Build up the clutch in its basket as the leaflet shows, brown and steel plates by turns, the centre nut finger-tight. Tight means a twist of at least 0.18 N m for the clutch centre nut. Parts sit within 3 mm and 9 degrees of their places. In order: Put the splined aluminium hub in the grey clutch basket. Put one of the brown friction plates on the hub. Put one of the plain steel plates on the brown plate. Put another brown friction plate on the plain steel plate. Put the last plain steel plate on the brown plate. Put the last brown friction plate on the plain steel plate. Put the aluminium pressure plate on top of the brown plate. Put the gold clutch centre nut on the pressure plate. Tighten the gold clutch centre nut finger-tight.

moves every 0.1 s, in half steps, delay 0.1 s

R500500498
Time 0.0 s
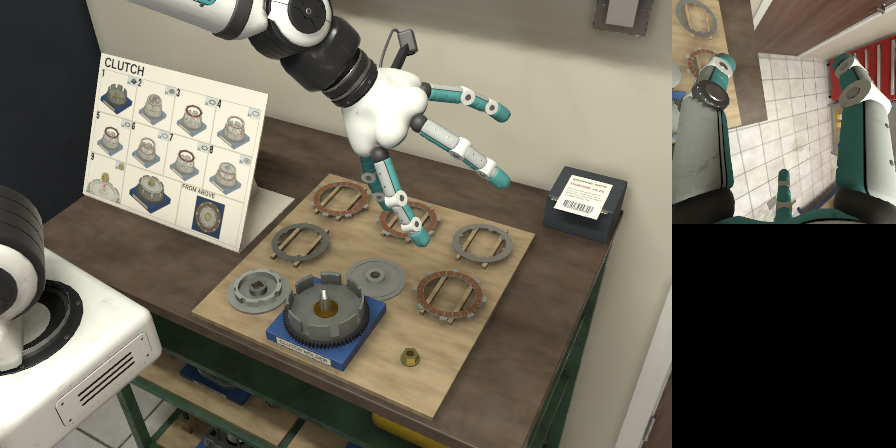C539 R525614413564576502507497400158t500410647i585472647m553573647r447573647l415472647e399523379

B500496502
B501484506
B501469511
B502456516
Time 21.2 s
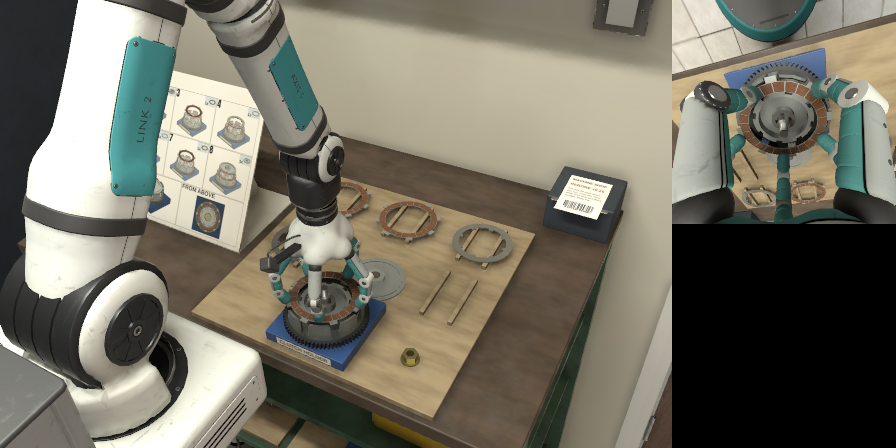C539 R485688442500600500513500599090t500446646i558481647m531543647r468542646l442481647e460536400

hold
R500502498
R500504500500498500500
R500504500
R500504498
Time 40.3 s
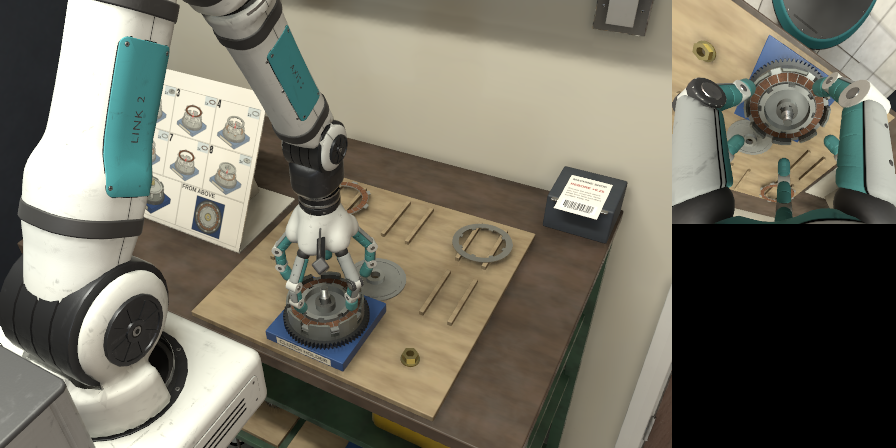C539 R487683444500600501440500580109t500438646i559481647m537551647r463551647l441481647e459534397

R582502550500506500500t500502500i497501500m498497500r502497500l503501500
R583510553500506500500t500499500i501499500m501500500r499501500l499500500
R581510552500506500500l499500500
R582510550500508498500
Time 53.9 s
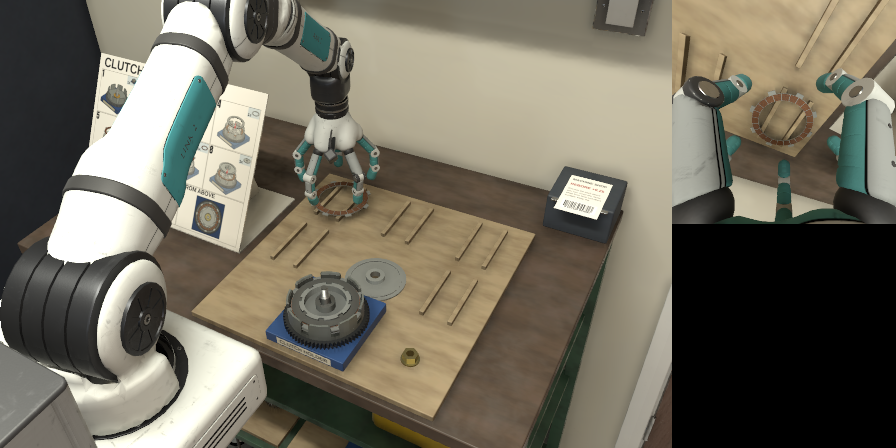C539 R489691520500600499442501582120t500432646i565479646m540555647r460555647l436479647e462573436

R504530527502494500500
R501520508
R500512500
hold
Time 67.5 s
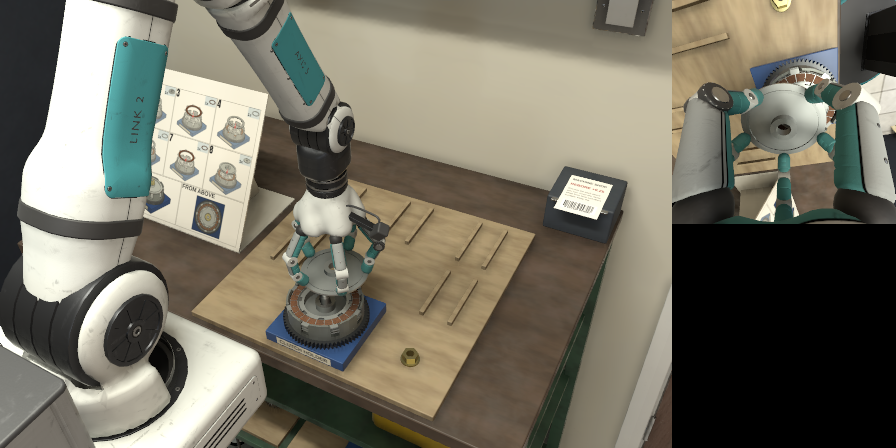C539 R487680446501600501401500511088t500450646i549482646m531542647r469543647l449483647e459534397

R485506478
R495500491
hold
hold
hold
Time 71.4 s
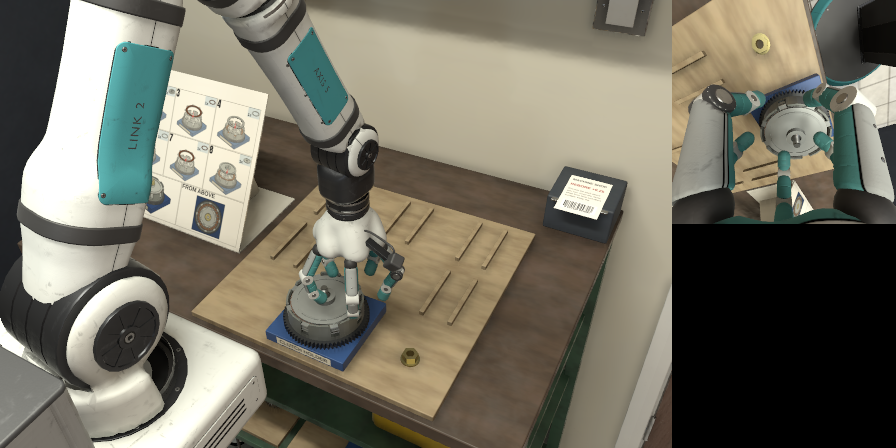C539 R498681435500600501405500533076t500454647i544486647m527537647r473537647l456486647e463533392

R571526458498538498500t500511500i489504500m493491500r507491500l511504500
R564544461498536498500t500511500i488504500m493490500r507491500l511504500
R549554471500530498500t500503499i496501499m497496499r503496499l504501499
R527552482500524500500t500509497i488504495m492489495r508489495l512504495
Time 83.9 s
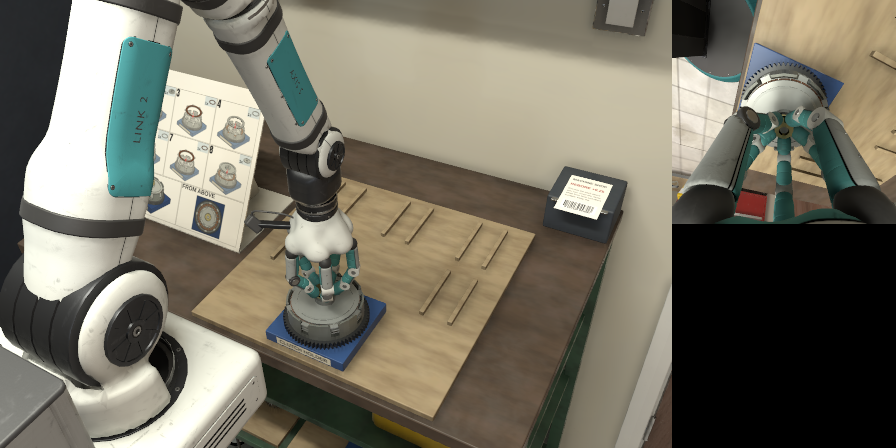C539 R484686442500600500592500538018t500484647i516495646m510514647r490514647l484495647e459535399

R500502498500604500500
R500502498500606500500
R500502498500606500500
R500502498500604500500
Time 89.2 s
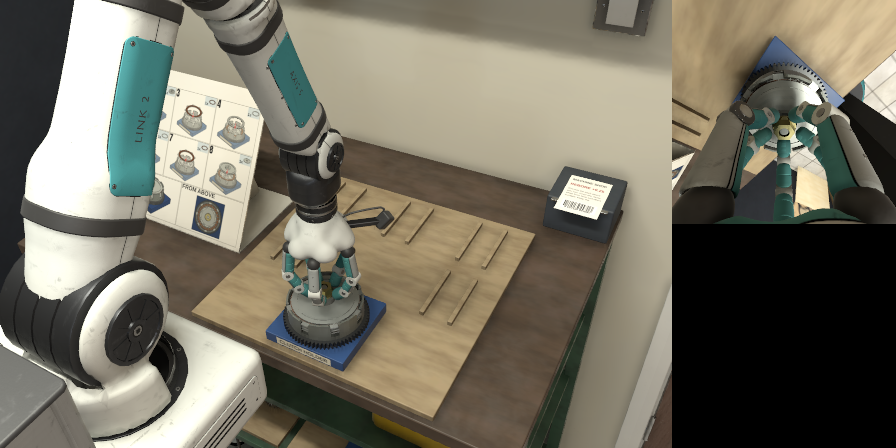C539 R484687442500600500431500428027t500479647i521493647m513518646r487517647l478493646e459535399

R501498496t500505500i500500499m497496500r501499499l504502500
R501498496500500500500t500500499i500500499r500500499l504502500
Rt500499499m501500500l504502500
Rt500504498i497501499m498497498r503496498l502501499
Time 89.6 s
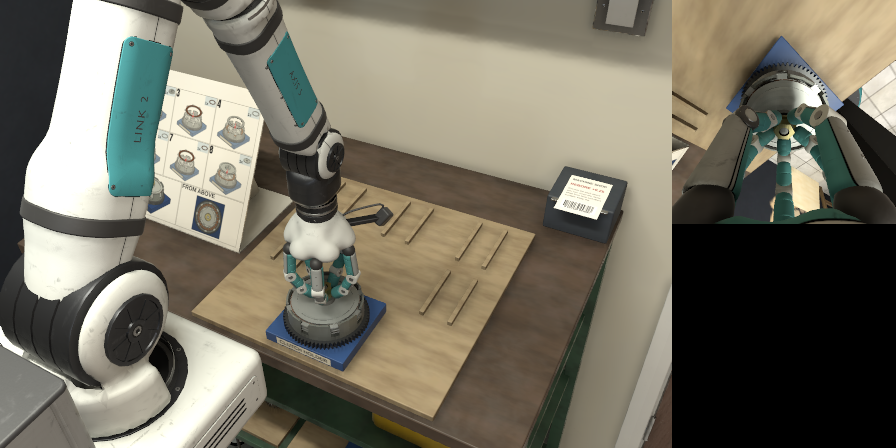C539 R484686442500600500434500425022t500481648i519494647m511516647r488516648l482494647e459535399

R500500498500526500500t500509497i491503496m495493495r506491495l507502495
R501500496500562500500r506492496
R501500496500588500500m495492496l507502496
R501502496500600500500t500508496i491503495m494492495r505493496l508502496
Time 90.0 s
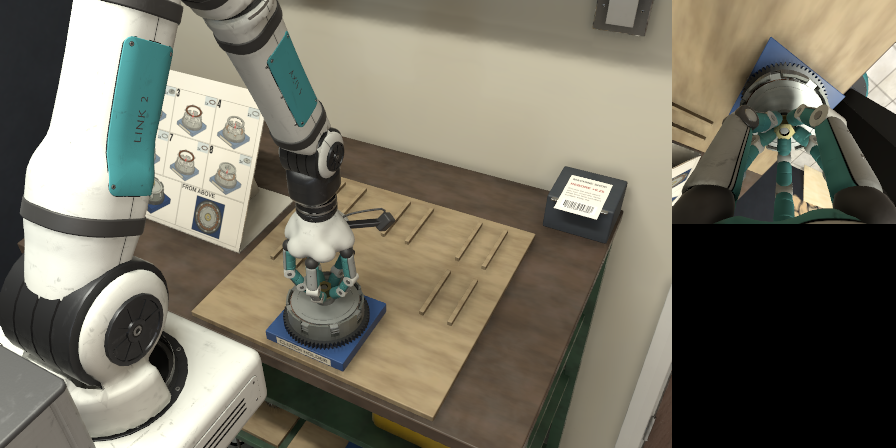C539 R484686442500600500419500441019t500483647i518494646m511515646r490514646l484495645e459535399

R501502496500604500500t500509496i489503495m494491495r505492496l509502496
R501502496500604500500t500510495i488504494m493490494r506491495l510503495
R501502496500604500500t500511494i487504493m493489493r507490494l511503494
R501502496500604500500t500512494i486504492m492488493r507489493l512503494
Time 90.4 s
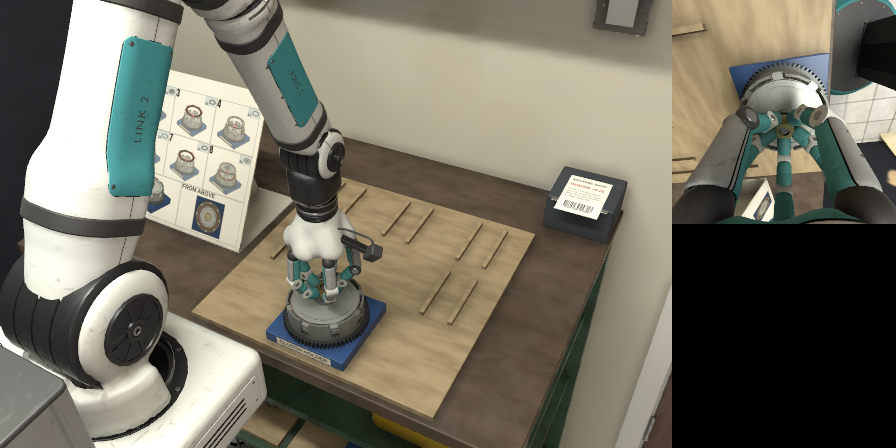C539 R485686442500600500401500513018t500483647i518494646m510514646r490514646l484495645e459535399

R499502496498604500500t500513493i485505491m491487492r508488492l513503493
R498502498498604500500i484505491r509487492
R498502498498604500500t500514492i483505490m490485491r510487491l515504492
R501502496500604500500t500515491i482506489m490485490r510486490l516505491
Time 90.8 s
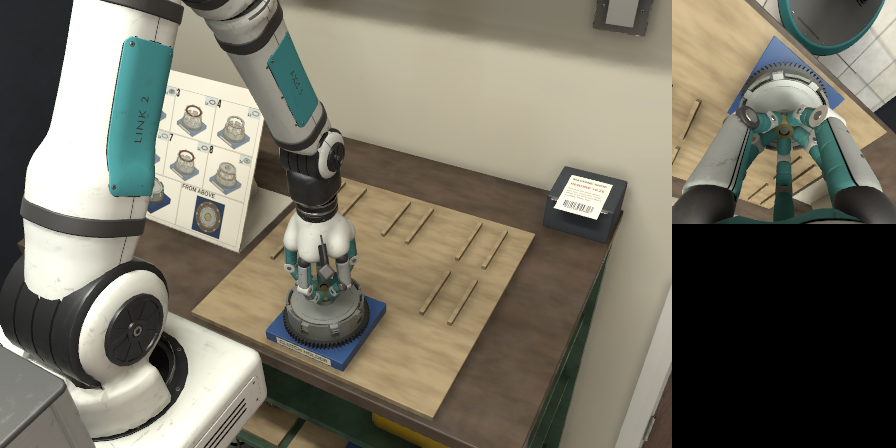C539 R485686442500600500439500579018t500483647i518494646m510514646r490513646l484495645e459535399

R501502496500604500500t500516491i480506488m490484489r511485490l517505490
R498502498500604500500i480506487m489483488r511484488
R498502498498604500500
R500502498498604502500
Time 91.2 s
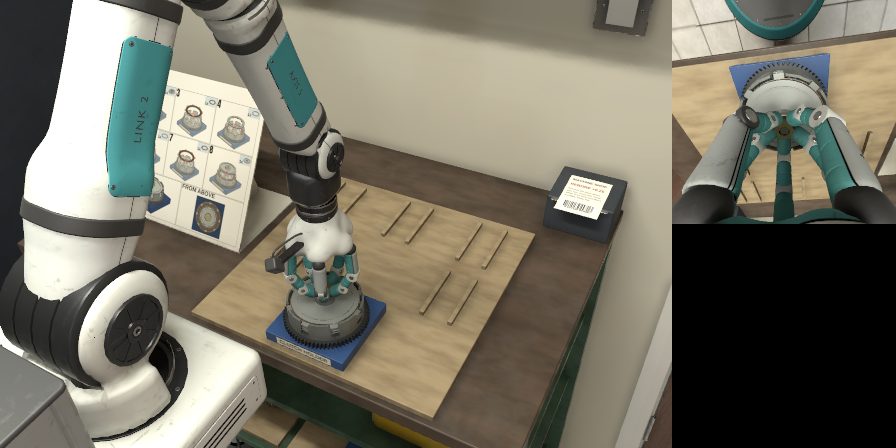C539 R485686442500600500512500599017t500483647i517494646m510514646r490513646l485495646e459535399

R500502498500604502500
R498502498500604500500t500517490r511485489
R498502498500604500500
R500502498500604502500
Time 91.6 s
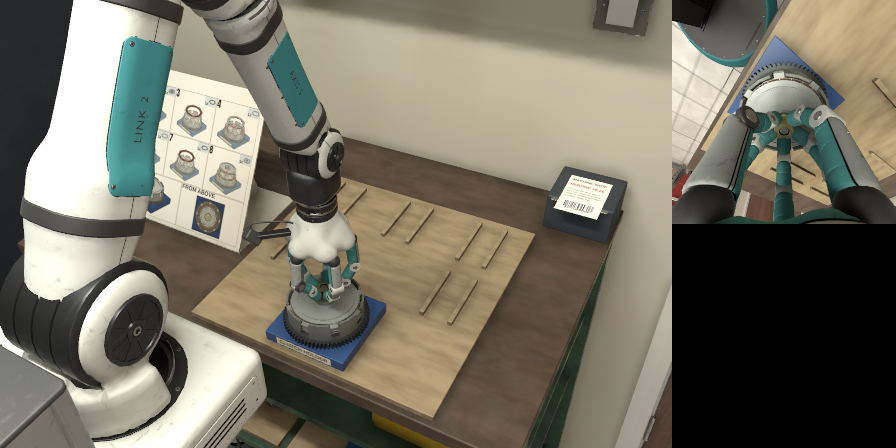C539 R485687442500600500578500562017t500483647i517494646m510514646r490513646l485495646e459535399

R500502498500604502500
R500502498502604500500
R500502498502604500500
R500502498500604500500
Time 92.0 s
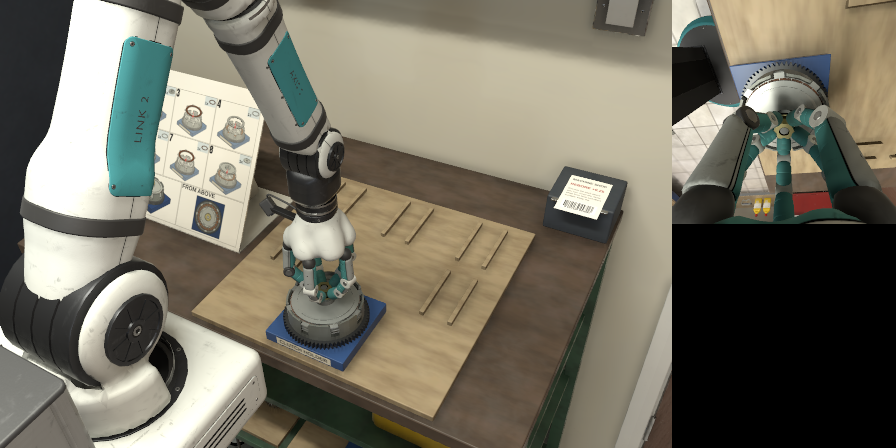C539 R484687442500600499600500499017t500483647i517494646m510514646r490513646l485495646e459535399

R500502498500606500500
R500502498502606500500m490483489
R500502498502604500500
R500502498502604500500
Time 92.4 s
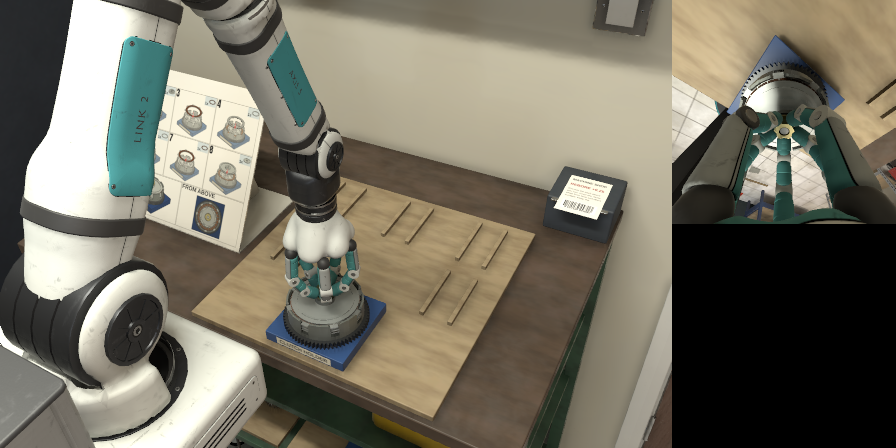C539 R484687442500600499570499428017t500483647i517494646m510514646r490513646l485495646e459535399

R500502498502604500500
R500502498502604500500t500516491i481505489m491485491r510486491l515504492
R500502498500582500500t500507496i491502495m496493496r505494496l507502496
R500502498500552500500t500499500i500501500m500500501r500501500l499500500
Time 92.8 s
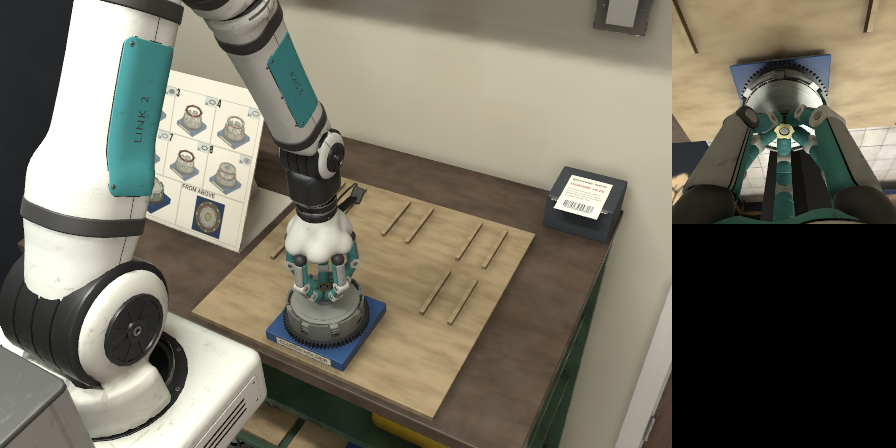C539 R484687442500600500500500400017t500483647i517494646m510514646r490513646l485495646e460535399

R501502496502526498500i501500500m500501500
R501502496502510498500m500501500r499501500
Rt500500499i501500500m501501500r499501500l500499500
Rt500499499i501500499m501502499r498502500l498499499
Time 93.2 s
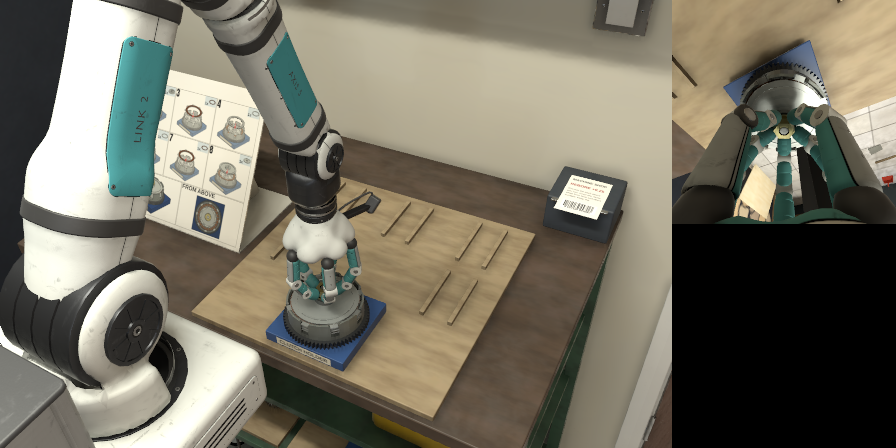C539 R484687442500600500465500406021t500481647i519494646m511515646r490514646l483495646e459535399

Rt500494500i505498500m503505500r496505501l494498500
Rt500494500m504506500r495506501l493498500
Rm503503501l496498501
R500498498500474500500t500499500i501500500r499502500l498499501
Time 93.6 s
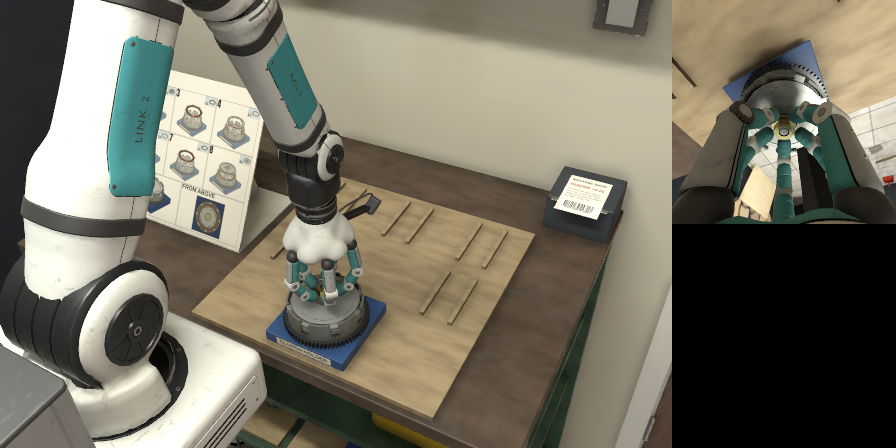C539 R484687442500600500465500406030t500476647i523492646m513519646r487518646l479493646e460535399

R500498498500438500500i499500500
R500498498500412500500t500501500r500499500
R500498498500402500500
R500498498500398500500
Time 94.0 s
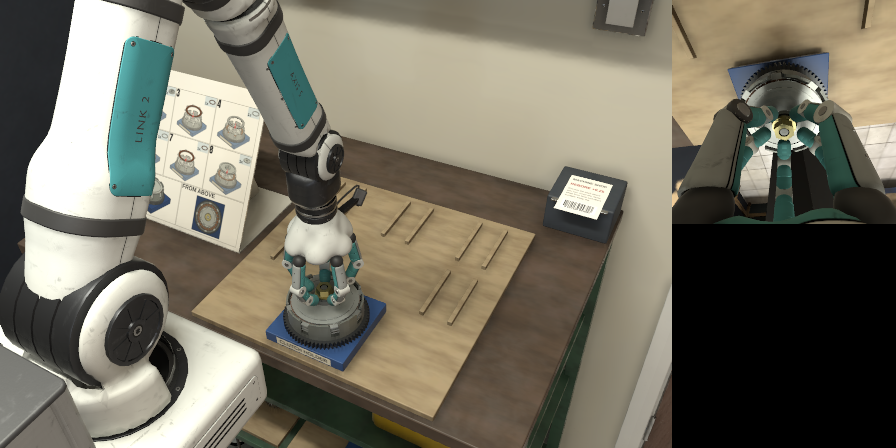C539 R484687442500600500505500400034t500475647i523492646m515520647r485520646l476492646e460535399

R500498498500396500500
R501498496500396500500
R501498496500398500500
R500500498500398500500
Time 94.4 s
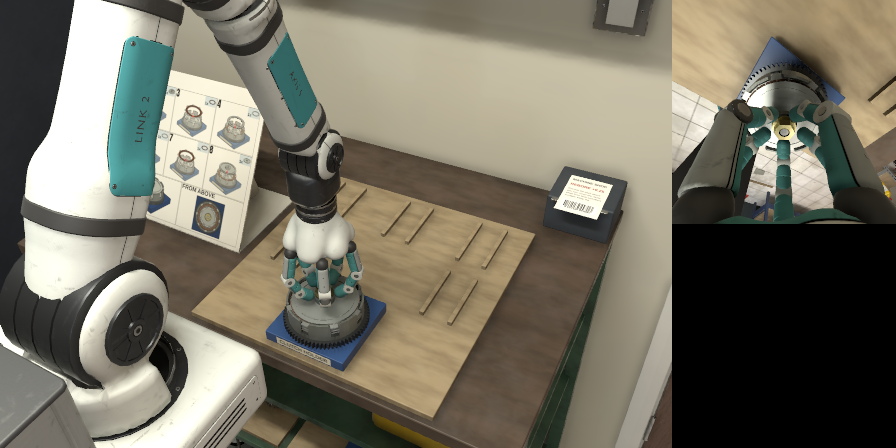C539 R484687442500600500567500425033t500476647i523492646m515520647r485520646l476492647e459535399

R500500498500396502500
R500498498500396502500
R502498498500396500500
R500498498502396500500
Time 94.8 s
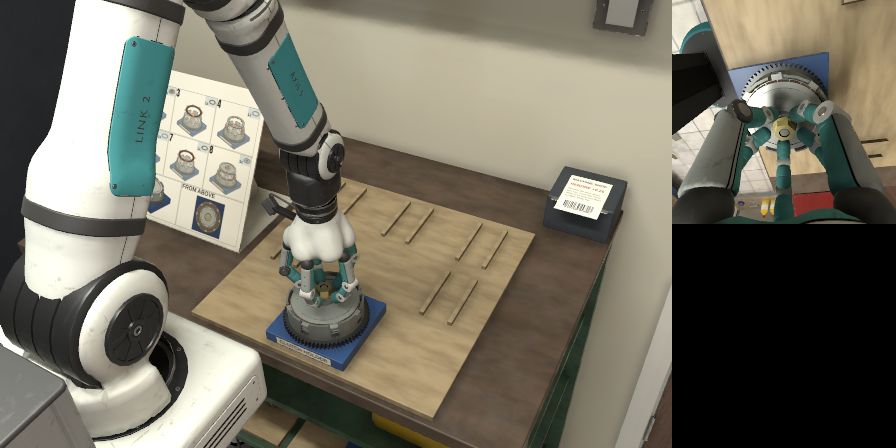C539 R484687442500600499600500494033t500476647i523492646m515520647r485520646l476492647e460535400

R500498498500398500500
R501498496500398500500
R500500498500396500500
R500500498500396500500
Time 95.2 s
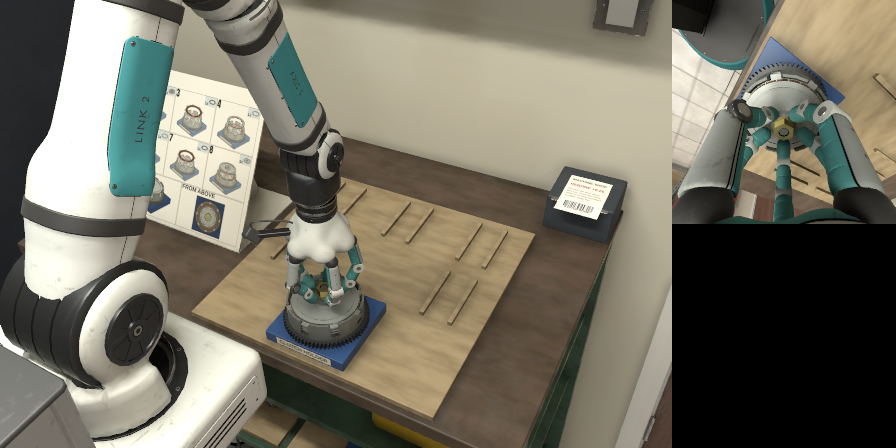C539 R484687442500600500569500573033t500476647i523492646m515520647r485520646l476492647e460535399

R500498498500396500500
R501498496500398500500
R501498496500398500500
R500498498500396500500
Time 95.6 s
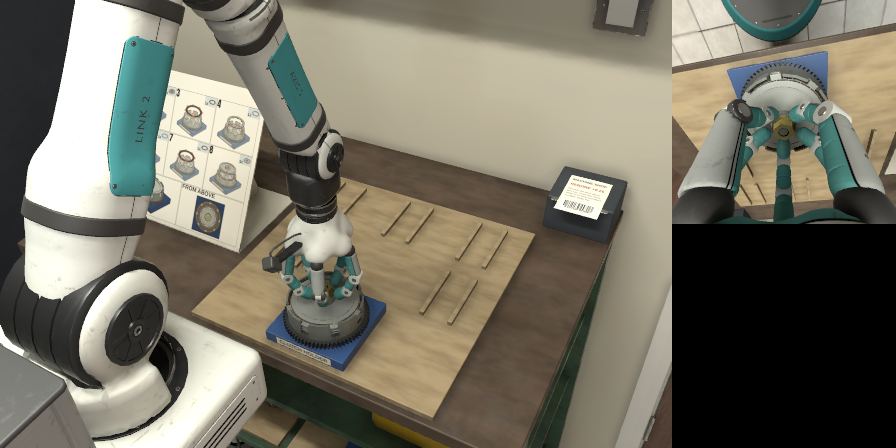C539 R484687442500600500497500600033t500476647i523492646m515520647r485520646l476492647e460535399

R500498498500396500500
R501498496500396500500
R501498496500398500500
R500498498500398500500
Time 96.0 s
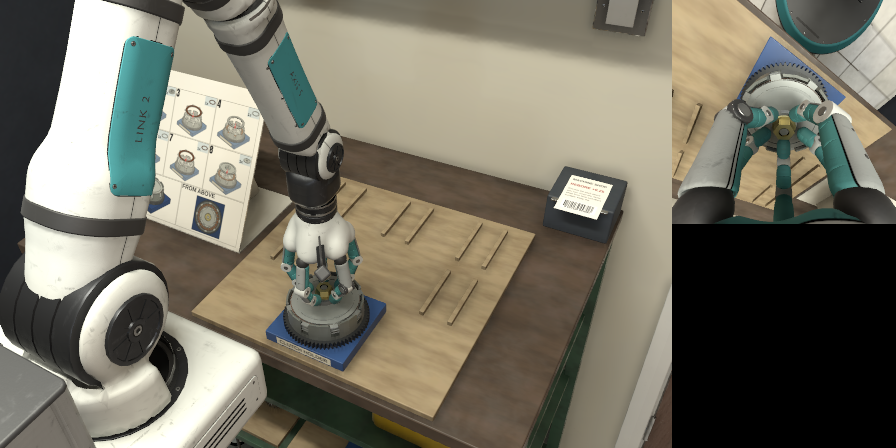C539 R484687442500600500427500569033t500476647i523492646m515520647r485520646l476492647e460535399

R500500498500396500500
R500500498500396500500
R501498496500396500500
R501498496500396500500
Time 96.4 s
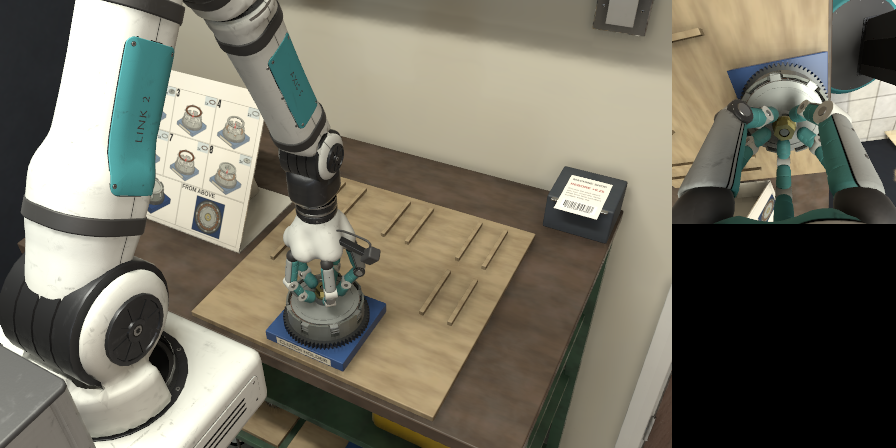C539 R485687442500600500400500498033t500476647i523492646m515520647r485520646l476492647e460535400

R501498496500398500500r501500500
R500498498500420500500t500504500i497502500m497497500r503497500l504502500
R500498498502448500500t500505500i496502500m497496500
R498498498502474500500t500505500i496502500m497496500r503496500l505502500
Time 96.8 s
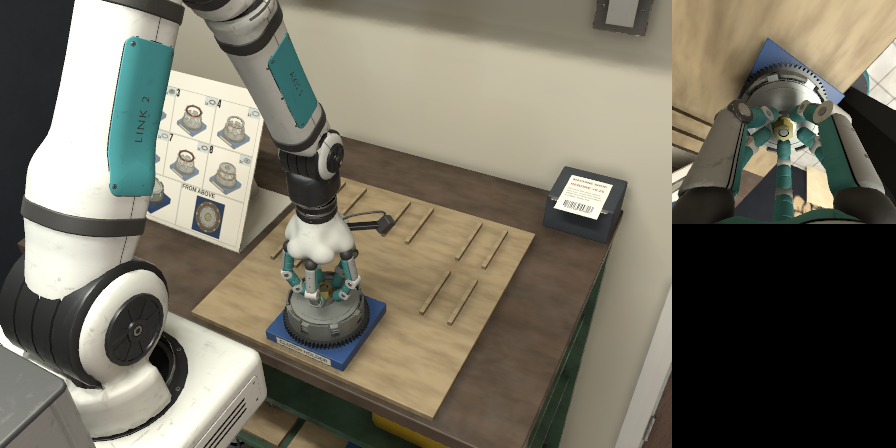C539 R485687442500600500426500433032t500476647i523492646m514519647r486519647l477492647e460535399

R501498496500492500500t500505500i495501500m497496500r503496500l505502500
Rt500503500i495501500m497496500r503496500l505501500
R500500498t500499500i495502500m500499500r500499500l501500500
Rt500505497i495502497m496494496r504494496l507502496
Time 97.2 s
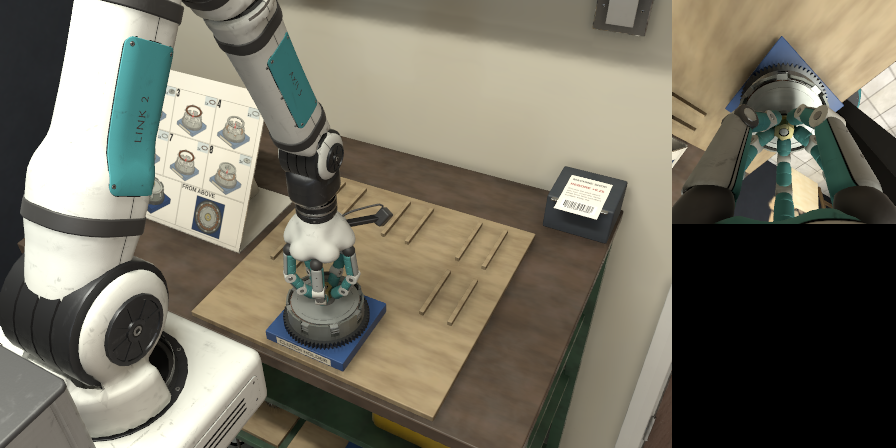C539 R485687442500600500435500424023t500481647i518494647m511516647r489516647l481494648e459535399

R500502498500526500500t500507496i493503495m495492495r505492495l509503495
R500502498500562500500t500507497m495493496
R500502498500588500500r505492495l509503495
R500502498502600500500t500507497i493503497m495495497r505491495l511503495
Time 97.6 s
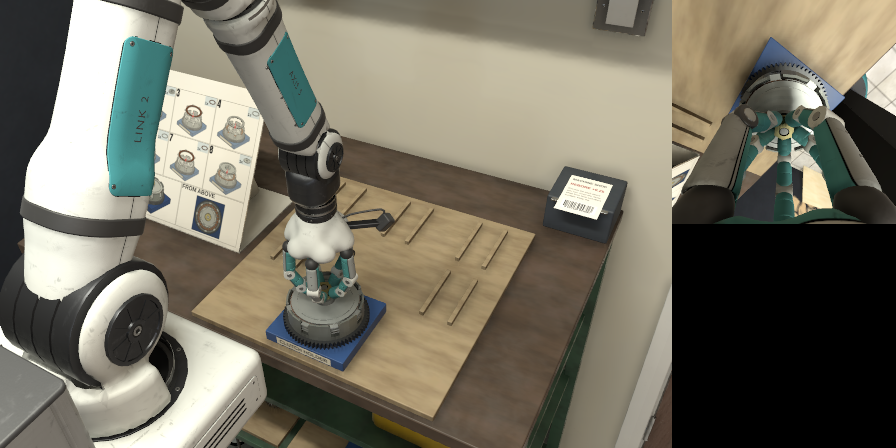C539 R484687442500600500425500434019t500482646i516494646m510513646r490515647l482495647e459535399

R500502498502604500500t500508496i492503496m494494496r506490494l512503494
R501502496500606500500i491504495m493493495r506489493l513503493
R500502498500606500500t500509495i490504494m492492495r506487493l514504492
R500502498502606500500t500510495i489505493m492491494r507486492l515504491
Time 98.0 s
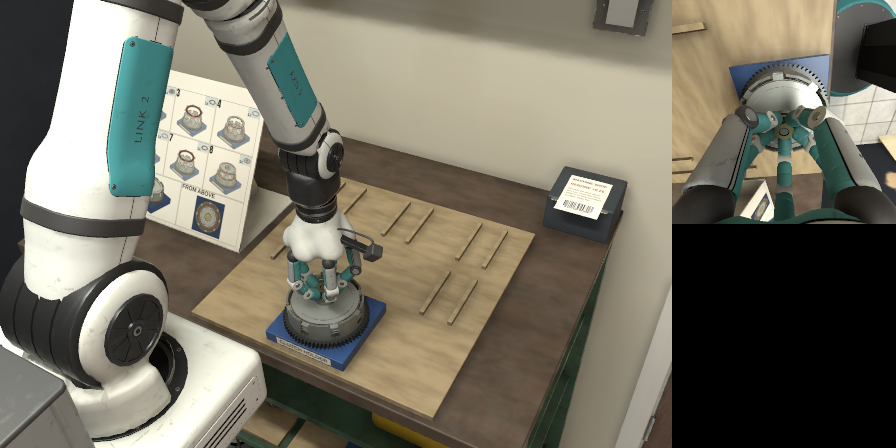C539 R484687442500600500401500512019t500483646i516494646m510513646r490515646l483495647e459535399

R500502498502606500500t500511494i487505492m491490493r507486491l516505490
R500502498500604500500t500512494i486506492m490490493r508485491l517505490
R500502498500604500500t500512493i485506491m489489492r508484490l518506489
R500502498500606498500t500513493i484506490m488488491r508484490l519506489
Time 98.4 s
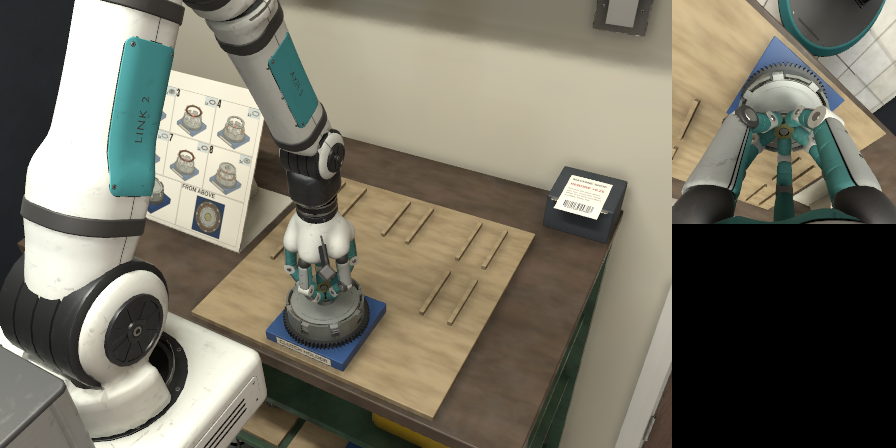C539 R484687442500600500437500578018t500483646i516494646m510513646r491514646l483494646e460535399

R500502498500606498500t500514492i483507489m488487490r509483489l520506487
R500502498500606500500
R500502498500606500500
R500502498500604500500
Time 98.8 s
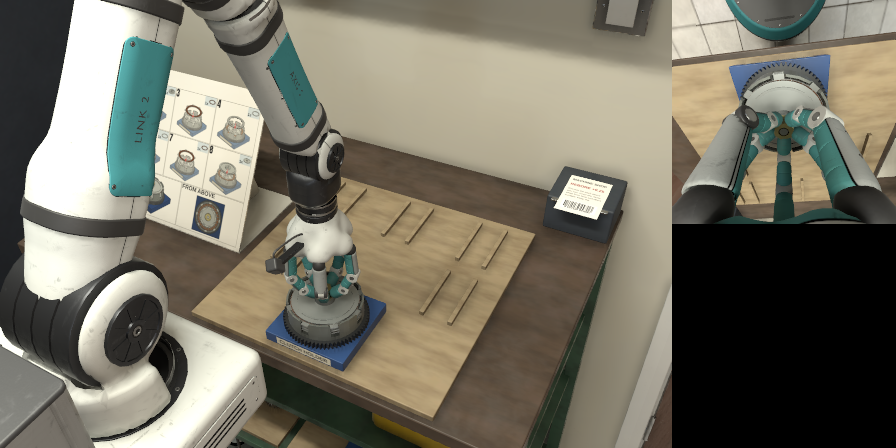C539 R484687442500600500501500600017t500483646i516494646m510513646r490514646l483494646e460535399

R500502498500604500500i482506488m488484488r512484488l519508488
R500502498498606500500
R500502498498606500500
R500502498500606500500
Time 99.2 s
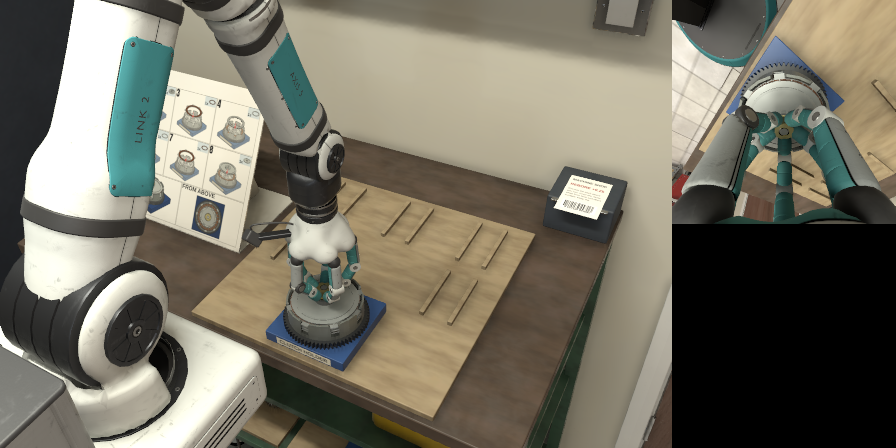C539 R484687442500600500571500571017t500483646i516494646m510513646r491514646l484494646e460535399

R500502498500606500500
R500502498500604500500
R500502498500604500500
R500502498500606500500
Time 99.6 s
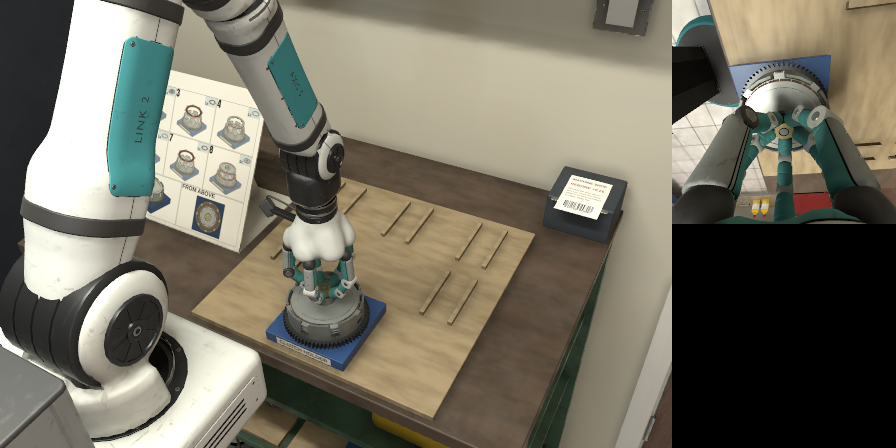C539 R484687442500600500600500491017t500484646i515493646m511512646r491515646l484494646e460535399

R500502498500606502500
R500502498500606502500
R500502498500606500500
R500502498500604500500i482508488r510482488l519507488
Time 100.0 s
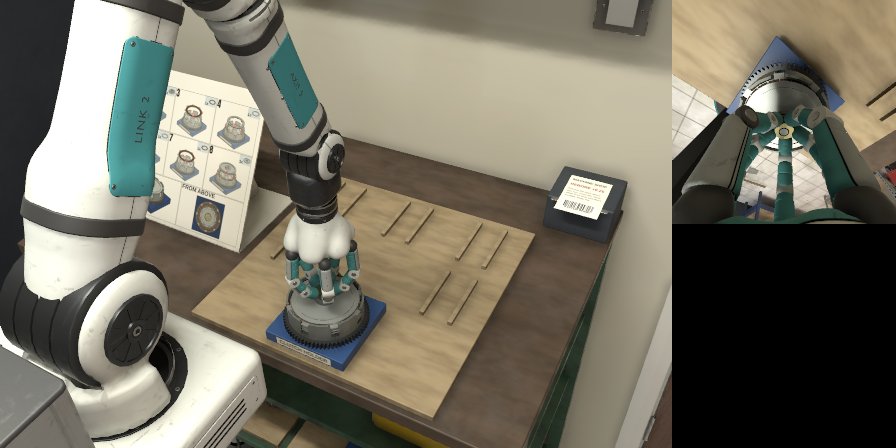C539 R484687442500600500571500430017t500484646i515493646m511512646r492515646l484494646e460535399

R500502498500604500500
R500502498500604500500t500512493i484507490m488486490r509484490l517506490
R500502498502584500500t500506497i492503496m494494496r504492496l508503496
R501502496502554500500t500499500i500499500m501500500r500501500l500501500
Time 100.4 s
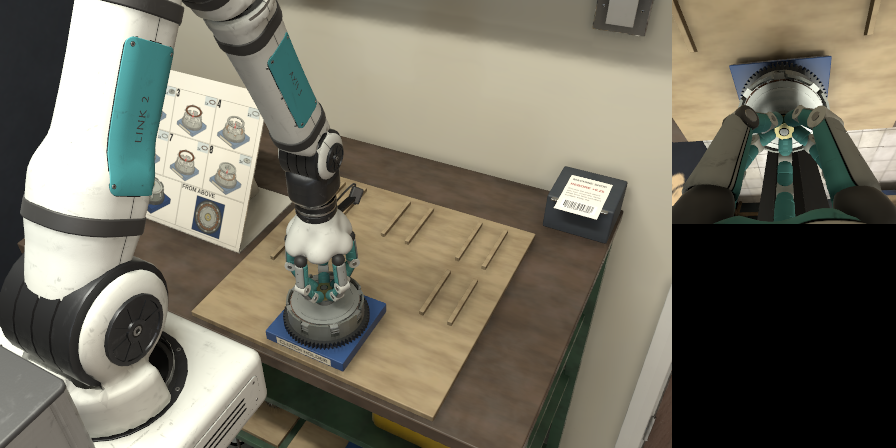C539 R484687442500600500502500400017t500484646i515494646m511513646r492515646l484494646e459535399

R501502496500528502500i501500500l499500500
R500502498500512502500i501500500m501501500r499500500
Rt500499500i502500500m500501500r499500500l499500500
Rt500498500i503500500m500502500r498501500l498500500
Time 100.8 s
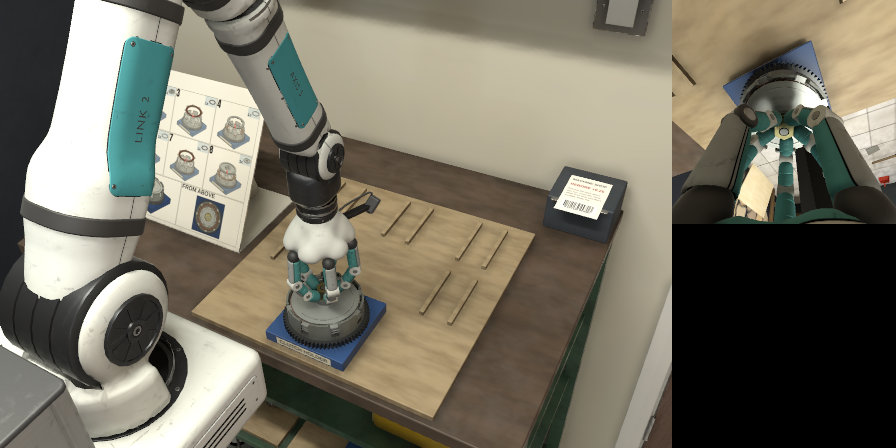C539 R484687442500600500467500406021t500482646i516493646m513513646r492517646l483493646e460535399

Rt500494500i507499501m502505500r496503500l495499500
Rt500493500i508499501m502507500r494503500l495499500
Rt500495500i508499501r496502500
Rt500499500i503500500
